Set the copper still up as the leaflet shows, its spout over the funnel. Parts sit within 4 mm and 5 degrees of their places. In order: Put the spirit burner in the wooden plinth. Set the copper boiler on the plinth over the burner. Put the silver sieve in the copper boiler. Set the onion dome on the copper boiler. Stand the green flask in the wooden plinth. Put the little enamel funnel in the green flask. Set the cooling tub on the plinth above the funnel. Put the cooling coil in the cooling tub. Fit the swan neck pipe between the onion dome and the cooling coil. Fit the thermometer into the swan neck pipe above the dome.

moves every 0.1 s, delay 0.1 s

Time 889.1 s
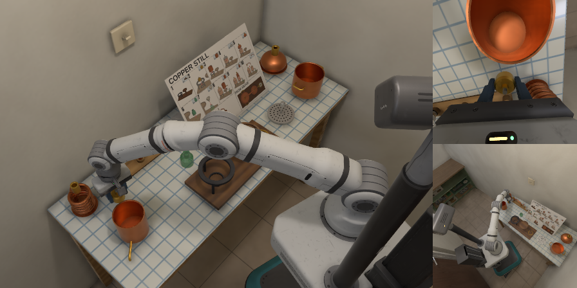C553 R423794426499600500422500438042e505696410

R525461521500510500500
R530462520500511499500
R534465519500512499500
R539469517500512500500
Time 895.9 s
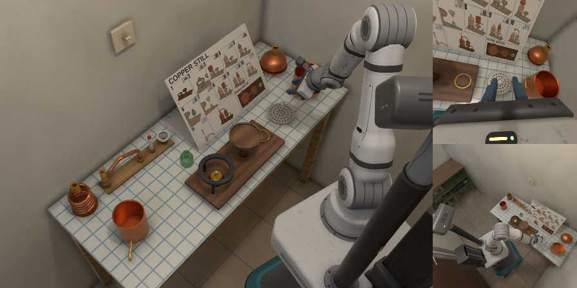C553 R571766519461575554555472579032e595640440

R542506544501529514500
R543509545500528513500
R543511545500527512500
R542513544500525511500
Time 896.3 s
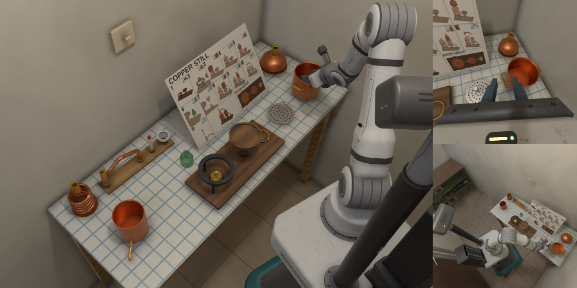C553 R590769538473568568586486549032e601647451

R540515542501522510500
R534517538501517508500
R528518533500513506500
R519519526500508504500
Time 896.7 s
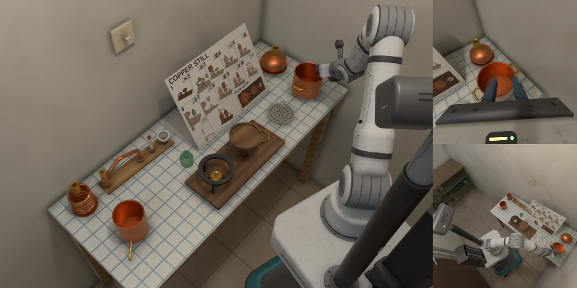C553 R606776555485565574598498522032e607657462

R510519519
R503512510
R500504503
hold
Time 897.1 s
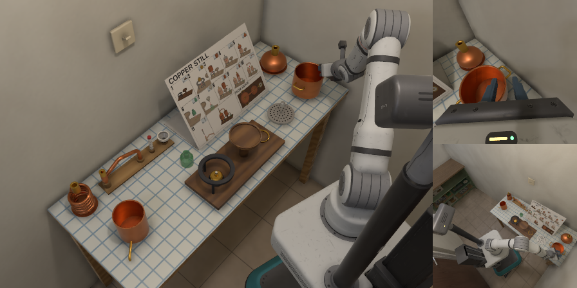C553 R610783562487565575599501517032e610665470

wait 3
R500499500
hold
R500499500
hold
hold
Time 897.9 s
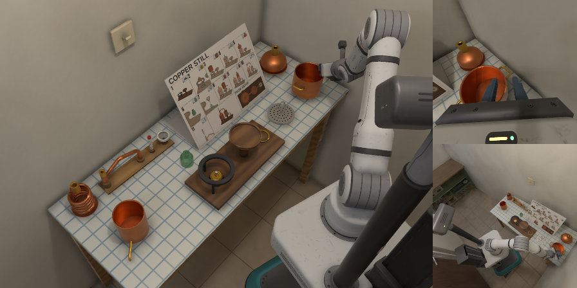C553 R610783561487565575599500517032e610665470

hold
R499507503
R498514506
R498519508
R498519507500500500487
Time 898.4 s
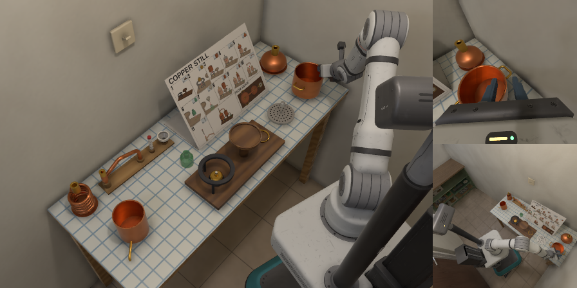C553 R610785563487565575599500517032e610667471

R498516506
R499512505
R500507503
hold
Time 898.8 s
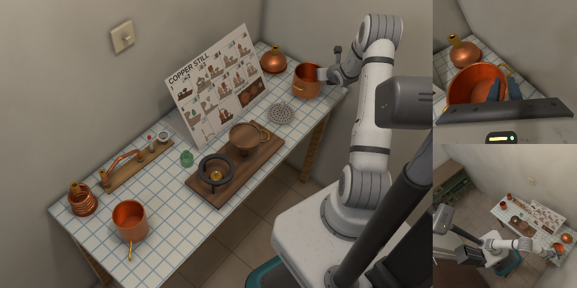C553 R609793565487565575599500517019e610673476

hold
R500500500500500500480
R500500500
hold
hold
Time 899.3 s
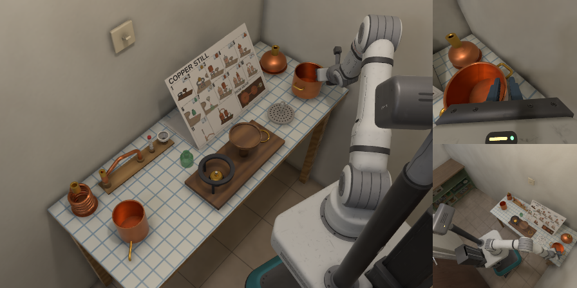C553 R609793566487565575599500517019e610674476

hold
hold
hold
hold
R500490500
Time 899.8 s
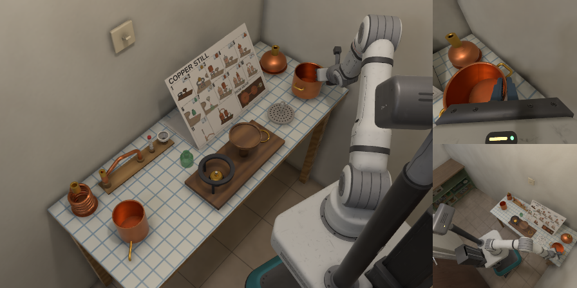C553 R609793566487565575599500517008e610674476

R499480499
R495468496500499501500
R489462490500497501500
R481461482500494501500
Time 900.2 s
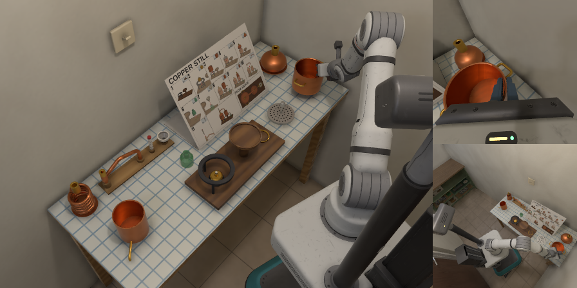C553 R608786565487565575598500518008e609669473

R472463474500491501500
R465467469500489501500
R461471467500487501500
R460475464500485501500
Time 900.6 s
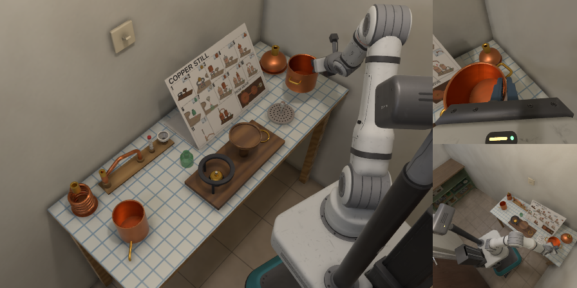C553 R595770554476566572595500532008e605655461

R459477463500484501500
R458479462500483501500
R457481461499482501500
R457483461499481501500
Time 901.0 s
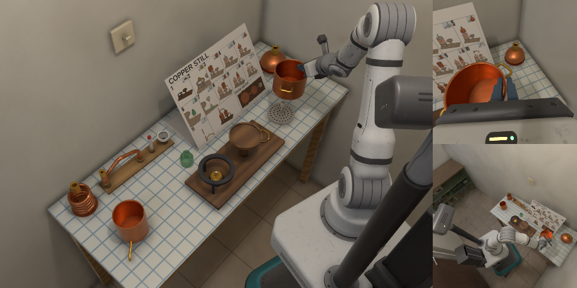C553 R580762540462566565587500550008e600646449

R457485461499481502500
R457486461499481502500
R458487460499480501500
R459488460499480501500
